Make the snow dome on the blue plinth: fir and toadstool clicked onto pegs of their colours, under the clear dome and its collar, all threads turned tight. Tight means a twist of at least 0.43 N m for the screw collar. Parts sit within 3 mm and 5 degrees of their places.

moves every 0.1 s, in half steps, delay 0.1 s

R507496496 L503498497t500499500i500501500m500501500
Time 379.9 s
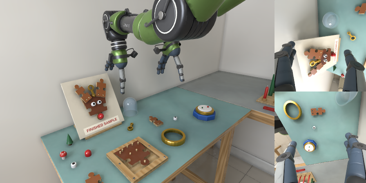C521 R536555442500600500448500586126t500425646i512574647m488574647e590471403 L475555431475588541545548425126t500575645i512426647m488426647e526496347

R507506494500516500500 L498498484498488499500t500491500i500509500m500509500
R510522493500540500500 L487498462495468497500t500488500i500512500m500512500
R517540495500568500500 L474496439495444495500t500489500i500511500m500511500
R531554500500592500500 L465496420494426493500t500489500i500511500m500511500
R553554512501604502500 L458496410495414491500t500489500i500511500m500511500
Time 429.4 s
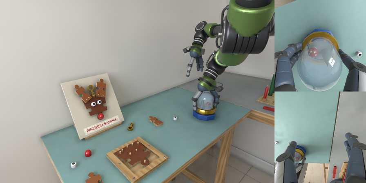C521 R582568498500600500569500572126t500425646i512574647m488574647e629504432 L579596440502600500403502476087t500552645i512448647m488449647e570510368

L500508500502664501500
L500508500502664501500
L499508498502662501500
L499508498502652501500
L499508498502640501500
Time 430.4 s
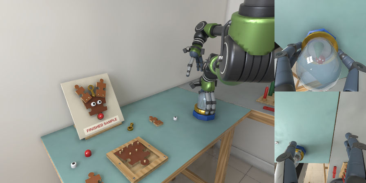C521 R581568498500600500569500572126t500425646i512574647m488574647e629504432 L579596441501600500499500600087t500551645i512447647m488447647e560519342

hold
hold
L499504498t500483499i500514500m500515500
L499500498t500496500i500503500m500504500
L499496498t500501500i500499500m500499500
L499494496500498500500t500503500i500498500m500498500
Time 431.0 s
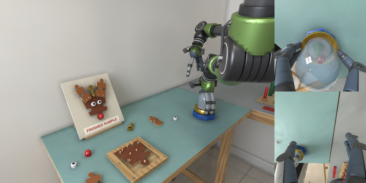C521 R581568498500600500569500572126t500425646i512574647m488574647e629504432 L579596441501600500501500600089t500552645i512445646m488446646e560519342

L499492496500484500500t500504500i500497500m500497500
L499492496500462500500t500507500i500496500m500496500
L499494496500430500500m500496500
L499498496501402502500i500500501m500499500
L498498499501376502500t500501500i500502500m500501500
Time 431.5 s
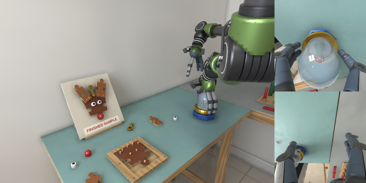C521 R581568498500600500569500572126t500425646i512574647m488574647e629504432 L579596440501600499479501598101t500559645i512441646m488441646e560519342

L498498501501358502500t500500501i500502500
L496498501502344501500
L496496501503338503500
L498496499501334504500
L497496497499334502500
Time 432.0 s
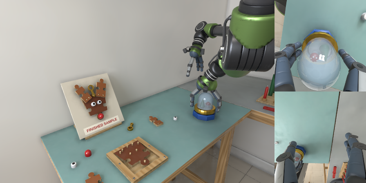C521 R581568498500600500569500572126t500425646i512574647m488574647e629504432 L579596440502600500408502539100t500559646i512443647m488442646e566516353

L496496495499334502500
L496496495498334501500
L498496494498334501500
L498496494498334501500
L498496494496334501500
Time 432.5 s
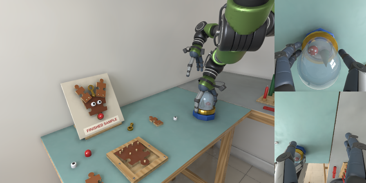C521 R582568498500600500569500572126t500425646i512574647m488574647e629504432 L579596440501600502424502435100t500559646i512443647m488442646e570507372

L498496494496334499500
L500498494498336499500
L500498494498336499500
L500498494498336499500
L500498494499334498500
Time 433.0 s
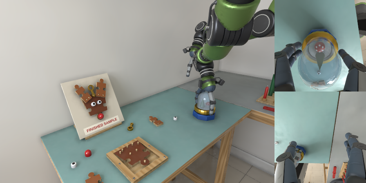C521 R581568498500600500569500572126t500425646i512574647m488574647e629504432 L579596440499600501524501403100t500559646i512443647m488442646e564504378

L503498495499334498500
L503498495499334498500
L503496497499334498500
L501496498499334498500
L501498498501334498500
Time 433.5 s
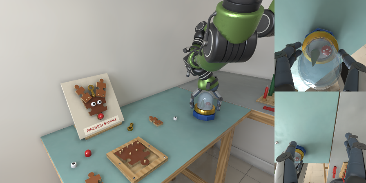C521 R581568498500600500569500572126t500425646i512574647m488574647e629504432 L579596440499600500598501479100t500559646i512443647m488442646e558513363

L499498498501334498500
L502498499504340499500
L500496500504354499500
L502496501504368501500
L503496503506404498500
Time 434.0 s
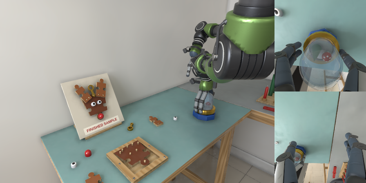C521 R581568498500600500569500572126t500425646i512574647m488574647e629504432 L579596440499600498566502575100t500559646i512443647m488442646e558518345

L503498503506442498500
L502498501
hold
hold
hold
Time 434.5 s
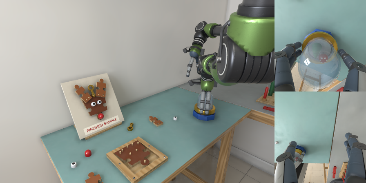C521 R581568498500600500569500572126t500425646i512574647m488574647e629504432 L579595440500600500537499593100t500559646i512443647m488442646e558519341

Lt500498500i500503500m500503500
L501500496498502501500t500496500i500505500m500506500
L501500498498504501500t500496500i500505500
Lt500496500i500505500m500506500
L499498498500504500500t500496500i500501500m500506500
L499498498500504500500t500499500m500501500
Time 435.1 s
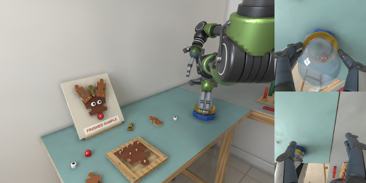C521 R581568498500600500569500572126t500425646i512574647m488574647e629504432 L579596440500600500539500592091t500555646i512447646m488447646e558519341

L499504498500506500500t500492501i500507501m500507501
L499508498500512500500t500482500i500515501m500514501
L499510496500536500500t500474499i500521500m500521500
L499508496500566500500
L497508497500602500500t500475498i500522499m500522499
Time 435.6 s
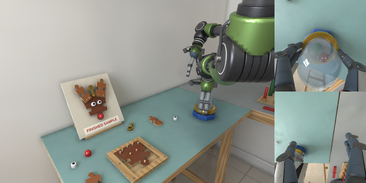C521 R582568498500600500569500572126t500425646i512574647m488574647e629504432 L579596440500600500548500588088t500553646i512448647m488448646e558519342

L497508497500628500500
L499506498501646498500i500521499m500521499
L499506498501656498500
L499506498501660498500
L499506498499662498500
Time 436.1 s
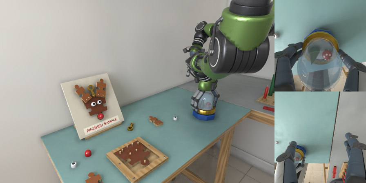C521 R582568498500600500569500572126t500425646i512574647m488574647e629504432 L579596440499600500598501520087t500553645i512449646m488449646e558517352

L499506498498662499500
L501506498498662499500
L501506498498662499500
L501506498496662499500
L501506496496662501500
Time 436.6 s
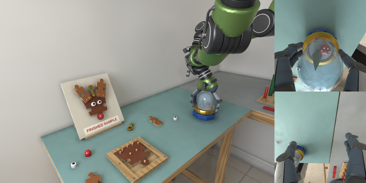C521 R581568498500600500569500572126t500425646i512574647m488574647e629504432 L579597440500600502565502424087t500554645i512449646m488450646e560509371

L501504496496662501500
L501504496498664501500
L500504494498664501500
L500506494499664502500
L500506494499662502500
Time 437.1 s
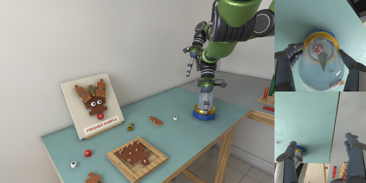C521 R581568498500600500569500572126t500425646i512574647m488574647e629504432 L579597441501600501463502407087t500554645i512450646m488450646e567502381

L500506494499662502500
L498506494499662502500
L498506494501662502500
L498506494501664502500
L498506494501664502500
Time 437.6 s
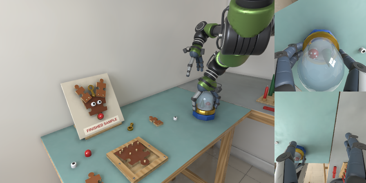C521 R582568498500600500569500572126t500425646i512574647m488574647e629504432 L579597441502600500401502487087t500554645i512450646m488450646e570509368

L496506495502664501500
L496506495502662501500
L497506497502662501500
L497506497502652501500
L497506497504640501500
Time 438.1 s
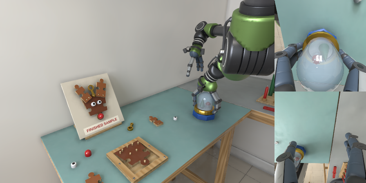C521 R582568498500600500569500572126t500425646i512574647m488574647e629504432 L580597440501600498442502581087t500554645i512449646m488450646e564517349

L498506499504618499500
L498504499504580499500
hold
hold
hold
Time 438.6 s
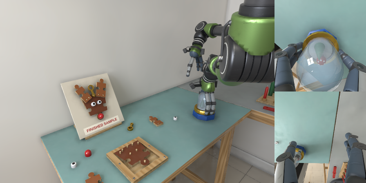C521 R581568498500600500569500572126t500425646i512574647m488574647e629504432 L579597440500600499500501600087t500554645i512449646m488450646e560519342

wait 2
L498502499t500483500i500513500m500513500
L499500498t500496500i500503500m500503500
L499498498t500501500i500499500m500499500
L499496496502498499500t500503500i500498500m500498500
L499494496502484499500t500503500i500497500m500497500
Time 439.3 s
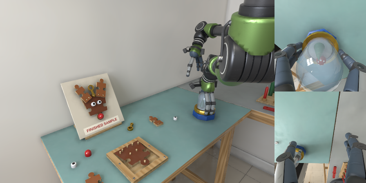C521 R581568498500600500569500572126t500425646i512574647m488574647e629504432 L579597440500600499501501600091t500555645i512447646m488447646e560519341

L501494496500464500500t500505500i500496500m500495500
L501496496500432500500i500496500
L501498498501404502500t500502501m500497501
L500498500501378502500t500500501
L501498502501360502500
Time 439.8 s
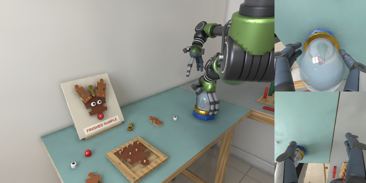C521 R581568498500600500569500572126t500425646i512574647m488574647e629504432 L579597439501600499466501594101t500560645i512443646m488442646e561519342

L501498502502348501500t500499500
L499496502502342501500
L498496501501340504500
L498496501501340502500
L499496498499370502500
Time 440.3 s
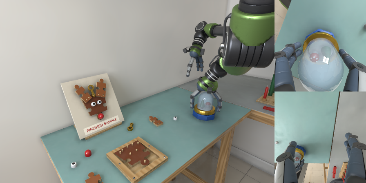C521 R581568498500600500569500572126t500425646i512574647m488574647e629504432 L579597440501600500402501521100t500559645i512442646m488442647e567515357

L497496497499416502500
hold
hold
hold
hold
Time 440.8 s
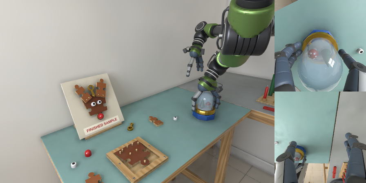C521 R581568498500600500569500572126t500425646i512574647m488574647e629504432 L579597440500600500403500474100t500559645i512442646m488442647e570509368

Lt500499500i500502501
L502500499500502500500t500495500i500506501m500504500
Lt500495500
L501498498500504500500t500495500m500504500
Lt500499500i500504500m500504500
L499498496500504500500i500499500m500504500
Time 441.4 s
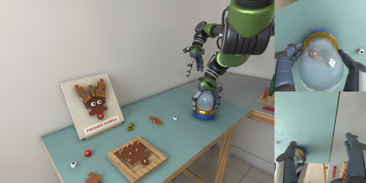C521 R582568498500600500569500572126t500425646i512574647m488574647e629504432 L579597440500600500403500475092t500555645i512447647m488445647e570509368

L499500498500504500500m500505500
L498504499500506500500t500490500i500506500m500505500
L498508499500510500500t500480500i500514500m500512501
L498508499502528499500t500472498i500520499m500519500
L498506499502552499500t500474499
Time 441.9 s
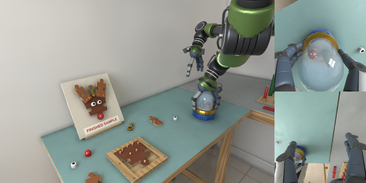C521 R582568498500600500569500572126t500425646i512574647m488574647e629504432 L579597440500600500402500478089t500553645i512448647m488447647e570509368

L499508498500580500500t500473498i500521499m500522499
L499510498500600500500
L499512498500612500500
L499514496500614500500
L499516496500598500500
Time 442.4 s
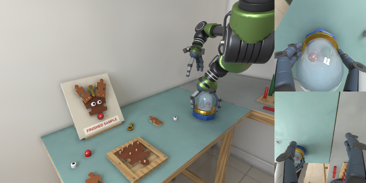C521 R581568498500600500569500572126t500425646i512574647m488574647e629504432 L579597440500600500404500526087t500552645i512449646m488448646e568514359

L499518496502574501500
L499518496502556499500
L501518496500546500500
L501518496500542500500m500521500
L501518496500540500500
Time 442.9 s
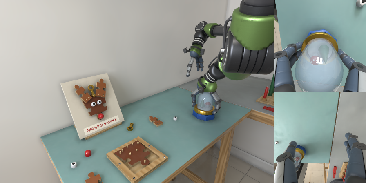C521 R581568498500600500569500572126t500425646i512574647m488574647e629504432 L579598441500600500429500570087t500552645i512448646m488447646e564517350

L500518494500540500500
L500518494500540500500
L500518494498534501500
L500500500500498500500
hold
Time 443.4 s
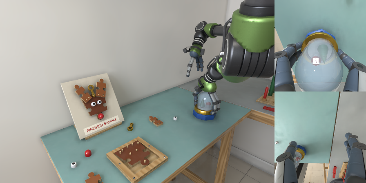C521 R581568498500600500569500572126t500425646i512574647m488574647e629504432 L579598441501600500448500586087t500552645i512448646m488447646e563518347

L499500498
hold
hold
L499498498500500500500
hold
hold
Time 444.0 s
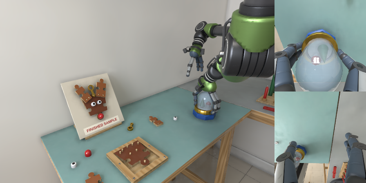C521 R581568498500600500569500572126t500425646i512574647m488574647e629504432 L579597441501600500444500583087t500552645i512448646m488447646e563518347

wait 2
L499500496500498500500t500487500i500511500m500511500
Lt500499500i500500501m500500501
L499500496500496500500t500501500i500499500m500498500
Lt500502500i500498500m500497500
L499498496500496500500t500503500i500497500m500497500
L501494498500496500500t500509500i500493500m500493500
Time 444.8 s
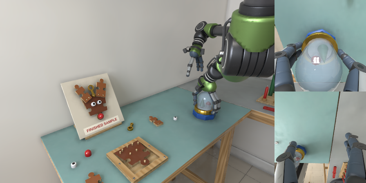C521 R581568498500600500569500572126t500425646i512574647m488574647e629504432 L579597441501600500443500582092t500554645i512446646m488445646e563518347

L501474498t500516500i500485500m500486500
L499446498t500515500i500488500m500489500
L496410495i500491500m500492500
L492382492t500503501i500497500
L474368480500502500500m500499500
